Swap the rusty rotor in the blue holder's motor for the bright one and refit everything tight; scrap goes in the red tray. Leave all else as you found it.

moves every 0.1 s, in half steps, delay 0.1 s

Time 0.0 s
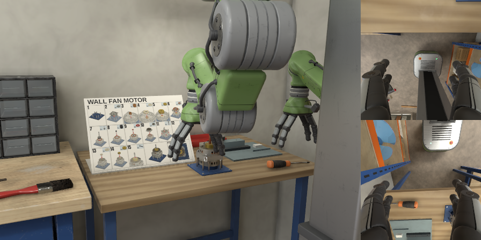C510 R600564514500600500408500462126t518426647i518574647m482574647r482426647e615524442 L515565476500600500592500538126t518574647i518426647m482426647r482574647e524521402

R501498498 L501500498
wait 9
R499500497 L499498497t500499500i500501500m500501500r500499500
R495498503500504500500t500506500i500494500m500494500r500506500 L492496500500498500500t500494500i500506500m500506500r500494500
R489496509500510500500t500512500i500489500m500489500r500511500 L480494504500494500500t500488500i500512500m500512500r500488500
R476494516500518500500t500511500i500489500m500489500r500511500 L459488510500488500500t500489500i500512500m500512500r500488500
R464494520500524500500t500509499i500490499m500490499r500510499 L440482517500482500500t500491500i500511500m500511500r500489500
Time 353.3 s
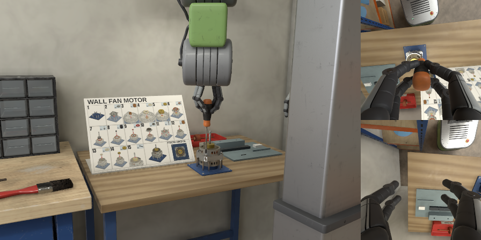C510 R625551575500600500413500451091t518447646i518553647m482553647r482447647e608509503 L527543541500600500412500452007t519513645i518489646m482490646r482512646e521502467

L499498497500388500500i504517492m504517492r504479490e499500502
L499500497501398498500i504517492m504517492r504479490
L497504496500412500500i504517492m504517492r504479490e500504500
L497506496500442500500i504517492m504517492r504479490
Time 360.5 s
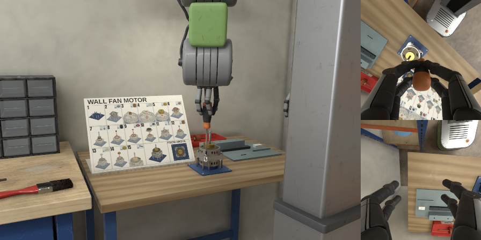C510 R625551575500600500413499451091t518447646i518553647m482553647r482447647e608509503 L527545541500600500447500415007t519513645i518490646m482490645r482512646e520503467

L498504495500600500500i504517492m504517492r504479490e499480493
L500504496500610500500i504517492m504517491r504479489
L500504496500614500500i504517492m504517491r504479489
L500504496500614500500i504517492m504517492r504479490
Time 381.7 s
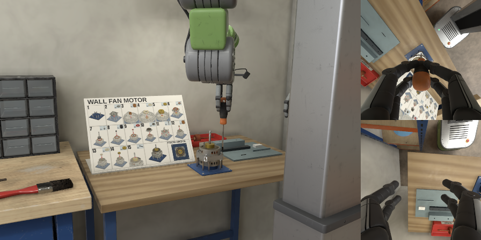C510 R625552575500600500413500451091t518447646i518553647m482553647r482447647e608510503 L543543547500600500480500402007t519512646i518489646m482490646r482512646e528503475

L498506499i504517492m504517492r504480490
L499506497i504517492m504517492r504480491
L500510496500504500500i504517492m504517492r504480491
L500510496500522500500i504517492m504517492r504480491
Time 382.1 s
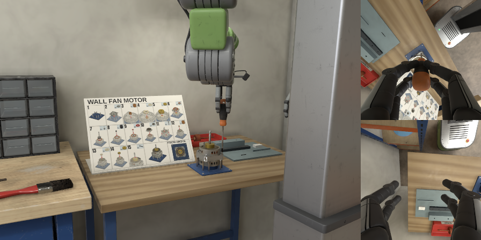C510 R625552575500600500413499451091t518447646i518553647m482553647r482447647e608510503 L543544548500600500480500402007t519512646i518489645m482490646r482512645e528503475

L499510493500538500500i504517492m504517492r504480491
L499510493500544500500i504517492m504517492r504480491
L498510495499544502500i504517492m504517492r504480491
L498510495499546502500i504517492m504517492r504480491
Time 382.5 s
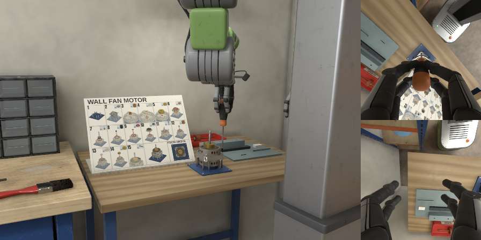C510 R625552575500600500413500451091t518447646i518553647m482553647r482447647e608510503 L543544548500600500455501411007t519512646i518489645m482490646r482512645e528502475

L499510493500542500500i504517492m504517492r504480491
L499510493498526499500i504517493m504517492r504480491
Li504517493m504517492r504480491
Li504517492m504517492r504480491
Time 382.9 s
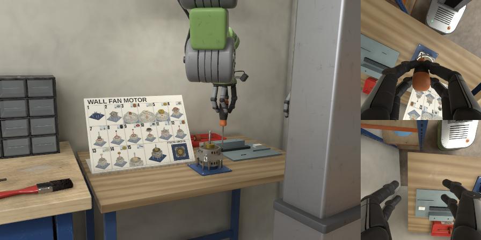C510 R625552575500600500413500451091t518447646i518553647m482553647r482447647e608510503 L543544548500600500435500424007t519512645i518489645m482490646r482512645e528502475

Li504517492m504517492r504480491
L498506495i504517492m504517492r504480491
Re501502503 L498496495i504517492m504517492r504480491e501490498
L498486495500500500500i504517492m504517492r504480491
L499486497502498501500i504517492m504517492r504480491
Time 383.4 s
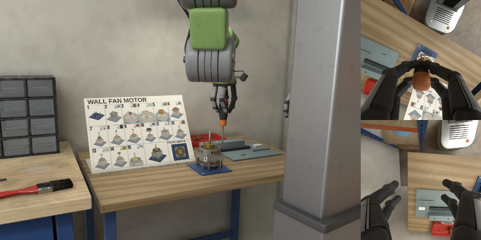C510 R625552575500600500413499451091t518447646i518553647m482553647r482447647e608510503 L543543547500600499435500424007t519512646i518489645m482490646r482512646e528500474

L500494496500486500500i504517492m504517492r504480490
L500496496500446500500t498489495i504517492m504517492r504480490
L499496497500408500500i504517492m504517492r504480490
L500498500500392500500i504517493m504517492r504480491e500510509
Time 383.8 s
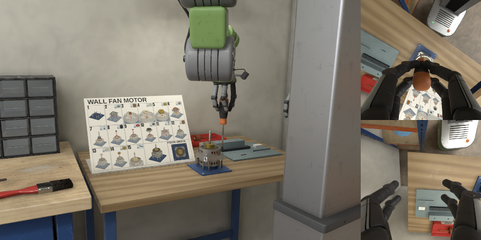C510 R625552575500600500413500451091t518447646i518553647m482553647r482447647e608510503 L543542547500600500458500409007t518512646i518489645m482490646r482512646e528501475

L498498499500388500500i504517493m504517492r504480491
L498498499500388500500i504517492m504517491r504480490
L498498499502398501500i504517492m504517492r504480491e500512509
L497498496502440501500i504517492m504517492r504480491
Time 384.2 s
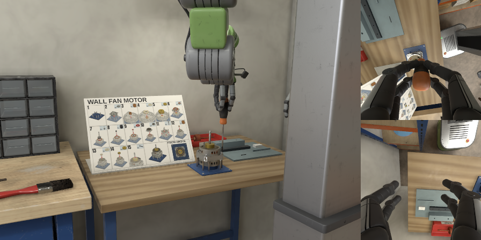C510 R625552575500600500413500451091t518447646i518553647m482553647r482447647e608511503 L543542548500600500537500407007t518512646i518489646m482490646r482512646e528504476

L497496496500480500500i504517492m504517492r504480491
Li504517492m504517492r504480491
L500498496500500500500i504517492m504517492r504480491
L500500496i504517492m504517492r504480491
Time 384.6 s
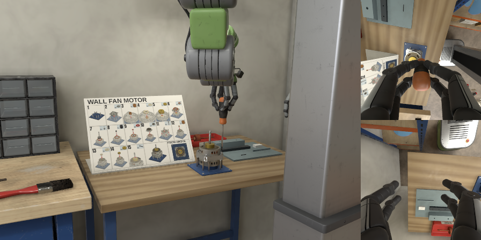C510 R625552575500600500413499451091t518447646i518553647m482553647r482447647e608511503 L543542548500600500553500415007t518512646i518489646m482490646r482512646e528504476

L498502495i504517492m504517492r504480491
L496506495i504517492m504517492r504480491
L496508495i504517492m504517492r504480491
L498508495i504517492m504517492r504480491
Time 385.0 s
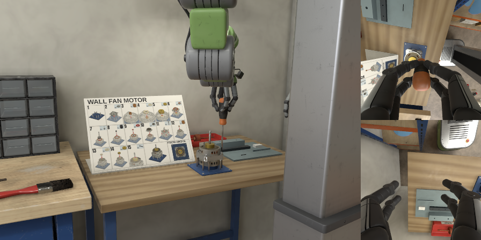C510 R625552575500600500413499451091t518447646i518553647m482553647r482447647e608511503 L542543548500600500553500415007t518512646i518489646m482490646r482512646e528505476

L500508496i504517492m504517492r504480491
L500506496500508500500i504517492m504517492r504480491
L498506495500536500500i504517492m504517492r504480491
L498506495500564500500i504517492m504517492r504480491
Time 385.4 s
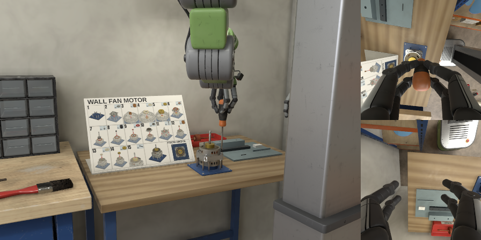C510 R625552575500600500413499451091t518447646i518553647m482553647r482447647e608511503 L542544548500600500548500412007t518512646i518489646m482490646r482512646e528506476

L498506495500576500500i504517492m504517492r504480491
L500506496500578500500i504517492m504517492r504480491
L500506496500580500500i504517492m504517492r504480491
L500506496498580499500i504517492m504517492r504480491
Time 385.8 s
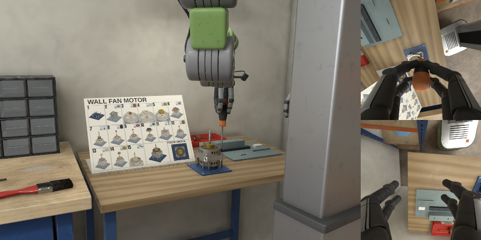C510 R625552575500600500413500451091t518447646i518553647m482553647r482447647e608511503 L542544548500600501496501400007t518512646i518489646m482490646r482512646e528504475

L500504496500580500500i504517492m504517492r504480491
L500504496500580500500i504517492m504517492r504480491
L499504493500580500500i504517492m504517492r504480491
L499504493500580500500i504517492m504517492r504480491
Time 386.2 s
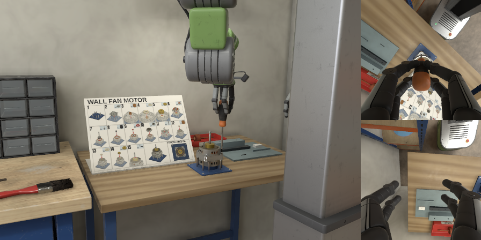C510 R625552575500600500413499451091t518447646i518553647m482553647r482447647e608511503 L543544548500600500441500419007t518512646i518489646m482490646r482512646e527502474

L500504496499580502500i504517492m504517492r504480491
L500504496499572502500i504517492m504517492r504480491
L500504496498544499500i504517492m504517492r504480491
Li504517492m504517492r504480491e497486496
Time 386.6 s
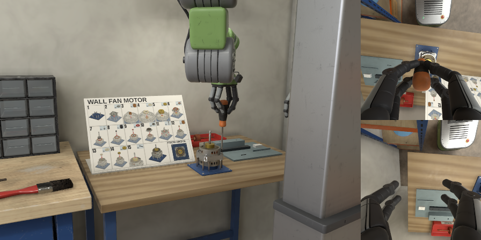C510 R625552575500600500413499451091t518447646i518553647m482553647r482447647e608511503 L543544547500600500408500460007t518512646i518489646m482490646r482512646e527500474

L498504495500504500500i504517492m504517492r504480491
L498504495i504517492m504517492r504480491
Li504517492m504517492r504480491
L500504496500510500500i504517492m504517492r504480491
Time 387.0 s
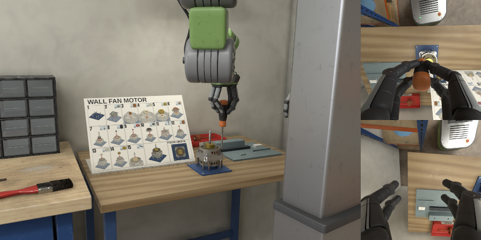C510 R625552575500600500413500451091t518447646i518553647m482553647r482447647e608511503 L543544547500600500407500463007t518512646i518489646m482490646r482512646e527499473

L500504496500550500500i504517492m504517492r504480491
L498504495500590500500i504517492m504517492r504480491
L498504495498610499500i504517492m504517492r504480491
L498504495500614500500i504517492m504517492r504480491
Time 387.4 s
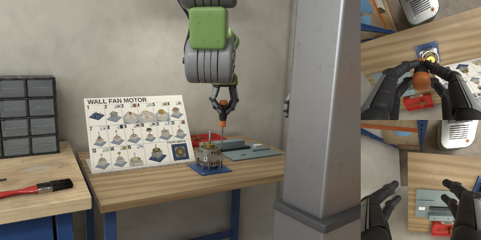C510 R625552575500600500413499451091t518447646i518553647m482553647r482447647e608511503 L543544547500600501400500506007t518512646i518489646m482490646r482512646e527496473

L498504495500614500500i504517492m504517492r504480491
L498504495500614500500i504517492m504517492r504480491
L498504495500612500500i504517492m504517492r504480491
L498504495500612500500i504517492m504517492r504480491
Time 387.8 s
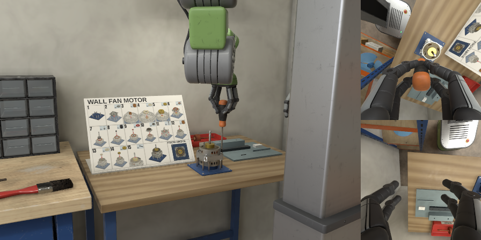C510 R625552575500600500413500451091t518447646i518553647m482553647r482447647e608511503 L543544547500600500438500578007t518512646i518489646m482490646r482512646e527493472

L498504495500614500500i504517492m504517492r504480491e500494500
L497504496500614500500t499490496i504517492m504517492r504480491e501502503
L497504496500614500500i504517492m504517492r504480491
L497504496500614500500i504517492m504517492r504480491e501500503
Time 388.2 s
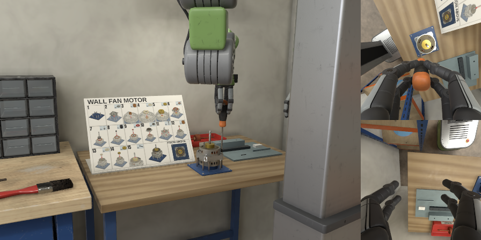C510 R625552575500600500413500451091t518447646i518553647m482553647r482447647e608511503 L542544547500600500515500599007t519512646i518489646m482490646r482512646e527491472

Re499496497 L497504496500614500500i504517492m504517492r504480491
Re500496500 L497504496500614500500i504517492m504517492r504480491e501504503
L497504496500612500500i504517492m504517492r504480491e501508503
L497504496500612500500i504517492m504517492r504480491
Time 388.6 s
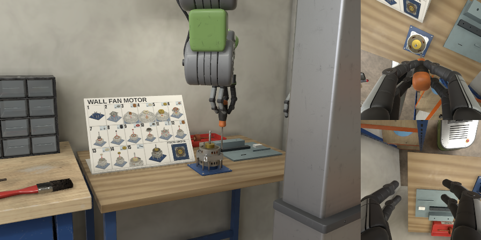C510 R625552575500600500413500451091t518447646i518553647m482553647r482447647e608510503 L542544547500600500583500555007t519512646i518489646m482490646r482512646e527492472

L499504497500614500500i504517492m504517492r504480491
L499504497500612500500i504517492m504517492r504480491
L500504496500602500500i504517492m504517492r504480491
L497502496500586500500i504517492m504517492r504480491
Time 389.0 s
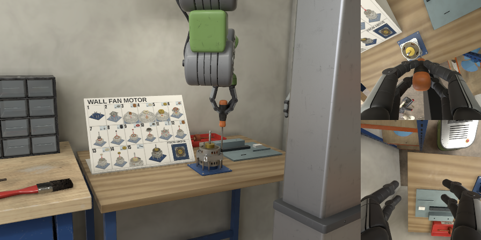C510 R625552575500600500413499451091t518447646i518553647m482553647r482447647e608510503 L542544548500600500597500477007t519512646i518489646m482490646r482512646e527488472

L499494497500552500500i504517492m504517492r504480491
L500486496500508500500i504517492m504517492r504480491
L500486496500452500500i504517492m504517492r504480490
L498492495500410500500i504517492m504517492r504480490
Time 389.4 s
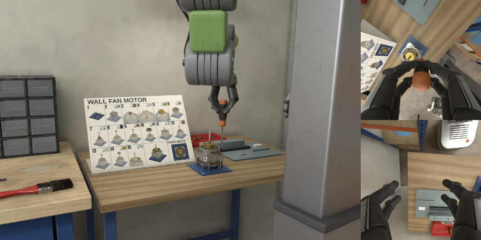C510 R625552575500600500413499451091t518447646i518553647m482553647r482447647e608510503 L542543548500600500589500455007t519512646i518489646m482490646r482512646e527487471

L498496495500392500500i504517492m504517492r504480490
L498498495500388500500i504517492m504517492r504480491
L498500495500388500500i504517492m504517492r504480491
L500500496500388500500i504517492m504517492r504480491
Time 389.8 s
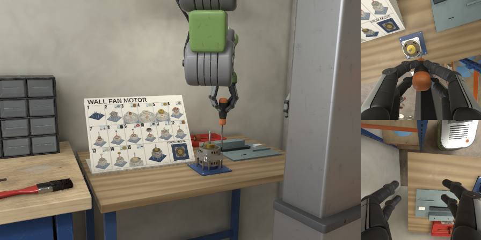C510 R625552575500600500413499451091t518447646i518553647m482553647r482447647e608510503 L542543547500600500595500532007t519512646i518489646m482490646r482512646e527492472

L500498496499388502500i504517492m504517492r504480491
L502498496500388500500i504517492m504517492r504480490
L502498496500388500500i504517492m504517492r504480490
L500498496500388500500i504517492m504517492r504480490
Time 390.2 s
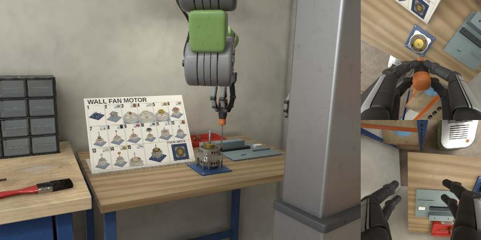C510 R625552575500600500413499451091t518447646i518553647m482553647r482447647e608510503 L542543547500600500540500592007t519512646i518489646m482490646r482512646e527497473

L500498496500388500500i504517492m504517492r504480491
L500498496500388500500i504517492m504517492r504480491
L499498497500390500500i504517492m504517492r504480491
L501498498500390500500i504517492m504517492r504480491
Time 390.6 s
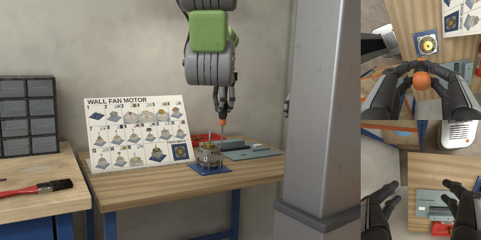C510 R625552575500600500413500451091t518447646i518553647m482553647r482447647e608510503 L542543547500600500460500591007t519512646i518489646m482490646r482512646e527501474

L501498498500388500500i504517492m504517492r504480490
L501498498500388500500i504517492m504517492r504480490e503502504
L499498497500388500500i504517492m504517492r504480491
L499498497500388500500i504517492m504517492r504480491e500496504
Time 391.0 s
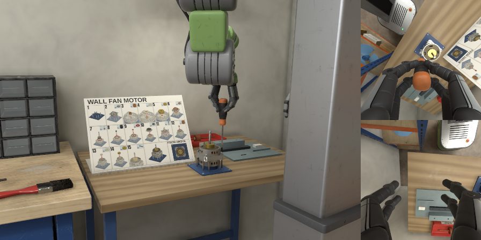C510 R625552575500600500413499451091t518447646i518553647m482553647r482447647e608510503 L543543547500600500405500532007t519512646i518489646m482490646r482512646e528503475

L499498497500388500500i504517492m504517492r504480491
L499496497500388500500i504517492m504517492r504480490
L499500497500388500500i504517492m504517492r504480490
L498498499500392500500i504517492m504517492r504480491
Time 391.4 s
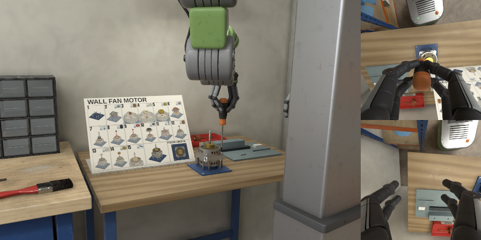C510 R625552575500600500413499451091t518447646i518553647m482553647r482447647e608510503 L543543547500600500412500452007t519512646i518489646m482490646r482512646e528505476

L499500497500404500500i504517492m504517492r504480491
L497504496500422500500i504517492m504517492r504480491
L498510495500456500500i504517492m504517492r504480490
L500512496500494500500i504517492m504517492r504480490
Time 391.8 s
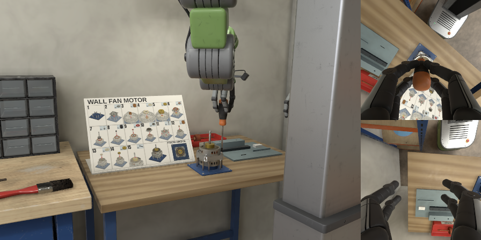C510 R625552575500600500413499451091t518447646i518553647m482553647r482447647e607510503 L542544547500600499459500409007t519512646i518489646m482490646r482512646e528508476

L499506497502534501500t499489495i504517492m504517492r504480491
L500504496500554500500i504517492m504517492r504480491
L500504496500540500500i504517492m504517492r504480491
Li504517492m504517492r504480491
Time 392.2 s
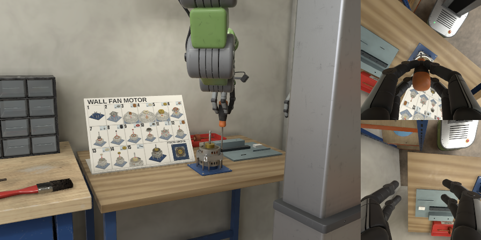C510 R625552575500600500413500451091t518447646i518553647m482553647r482447647e608510503 L543544548500600500440500420007t519512645i518489646m482490645r482512646e528508476

Li504517492m504517492r504480491
L498504495i504517492m504517492r504480491
L498504495498514499500i504517492m504517492r504480491
L498504495498554499500i504517492m504517492r504480491e498482495
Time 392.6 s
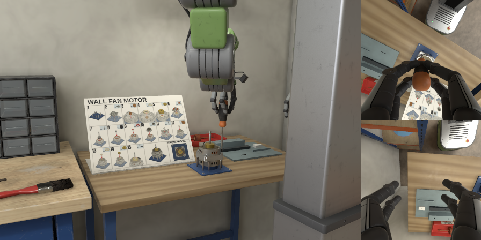C510 R625552575500600500413499451091t518447646i518553647m482553647r482447647e608510503 L543544548500600500437500422007t519512645i518489646m482490645r482512646e528508476

L498504495500592500500i504517492m504517492r504480491
L501504494500610500500i504517492m504517492r504480491e498476490
L501504494500614500500i504517492m504517492r504480491
L499504493500614500500i504517492m504517492r504480491
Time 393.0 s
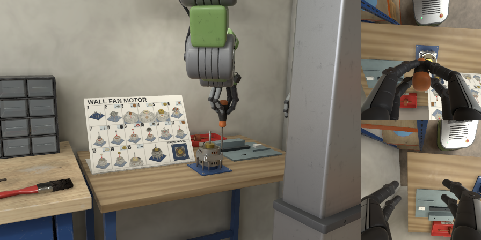C510 R625552575500600500413499451091t518447646i518553647m482553647r482447647e607509503 L543544547500600500403500476007t519512645i518489646m482490645r482512646e528503474

L498504495500614500500i504517492m504517492r504480491
L498504495500616500500i504517492m504517492r504480491
L498504495500616500500i504517492m504517492r504480491
L498504495500614500500i504517492m504517492r504480491
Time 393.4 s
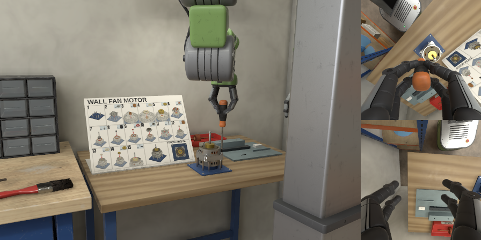C510 R625552575500600500413499451091t518447646i518553647m482553647r482447647e608509503 L543545547500600500417500556007t519512645i518489646m482490645r482512646e527499473

L498504495500614500500i504517492m504517492r504480491
L496504494500614500500i504517492m504517492r504480491
L498504495500614500500i504517492m504517492r504480491e499474497
L497504496500616500500i504517492m504517492r504480491
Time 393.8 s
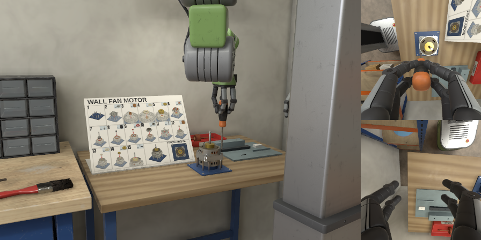C510 R625552575500600500413499451091t518447646i518553647m482553647r482447647e607509503 L542545547500600500485500599007t519512645i518489646m482490645r482512646e527495472

L497504496500616500500i504517492m504517492r504480491
L497504496500614500500i504517492m504517492r504480491
L497504496500614500500i504517492m504517492r504480491e500494500
L497504496500614500500i504517492m504517492r504480491
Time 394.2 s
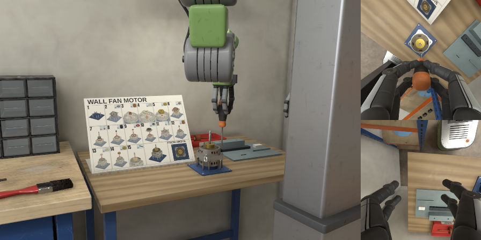C510 R625552575500600500413499451091t518447646i518553647m482553647r482447647e607510503 L542545547500600500563500578007t519512645i518489646m482490645r482512646e527491472

L497504496500614500500i504517492m504517492r504480491e501500503
L499504497500616500500i504517492m504517492r504480491e501506503
L499504497500610500500i504517492m504517492r504480491
L499504497500586500500i504517492m504517492r504480491
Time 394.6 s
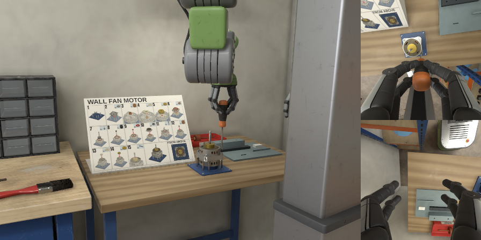C510 R625552575500600500413500451091t518447646i518553647m482553647r482447647e608510503 L542545547500600500600500506007t519512645i518489646m482490645r482512646e527491472

L500502496500558500500i504517492m504517492r504480491
L498492495500532500500i504517492m504517492r504480491
L498486495500502500500i505517492m504517492r504480491
L499486497500452500500i505517492m504517492r504480491
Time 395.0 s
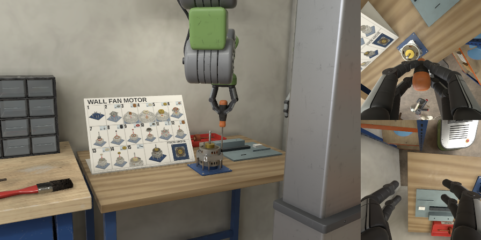C510 R625552575500600500413499451091t518447646i518553647m482553647r482447647e608510503 L542544547500600500596500471007t519512645i518489646m482490646r482512646e527489472

L500492496500410500500i505517492m505517492r504480491
L498498495500392500500i505517492m505517492r504480491
L498500495500388500500i505517492m505517492r504480491
L500498496500388500500i505517492m505517492r504480491
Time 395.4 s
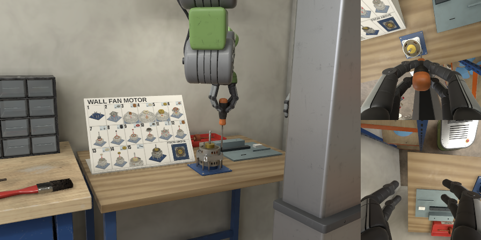C510 R625552575500600500413499451091t518447646i518553647m482553647r482447647e608510503 L542543547500600500594500535007t519512645i518489646m482490646r482512646e527493472

L500498496500388500500i505517492m505517492r505480491
L500498496500388500500i505517492m505517492r505480491
L500498496500388500500t498490496i505517492m505517492r505480491
L502498496500388500500i505517492m505517492r505480491
